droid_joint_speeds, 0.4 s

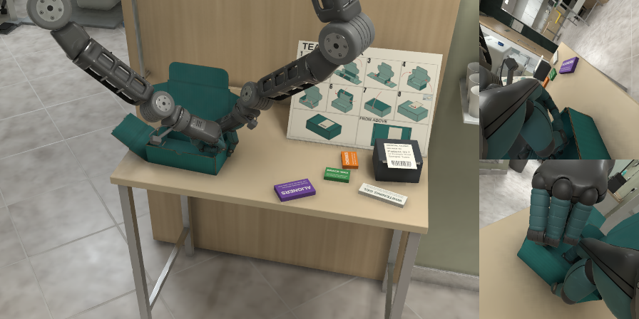R joints -4 31 -74 82 39 -23 -59, 82 -54 822, 9 -4 -100, -22 97 -6, 3, tips 16 39 122, 25 59 125, 4 57 124, -12 56 120. L joints -39 11 -46 77 27 9 -82, 20 -48 864, 42 -7 -91, -16 98 -14, 0, tips 18 -39 105, 20 -51 105, 6 -44 68, -10 -41 61. Torso joints 688. Base. Camera -1166 -656 1807, 74 33 -59, 40 -92 -1

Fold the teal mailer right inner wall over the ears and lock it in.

[0.00, 0.00, 0.00, 0.00, 0.00, 0.00, 0.00, 1.00, 0.000, 0.000, 0.000, 0.000, 0.000, 0.000, 0.000, 0.000, 0.000, 0.000, 0.000, 0.000, 0.01, 0.00, -0.01, -0.02, 0.01, 0.02, 0.00, 1.00, -0.002, 0.004, -0.001, -0.001, -0.002, 0.001, 0.000, 0.000, 0.000, 0.000, 0.000, 0.000, -0.001, 0.000, 0.000, 0.000]
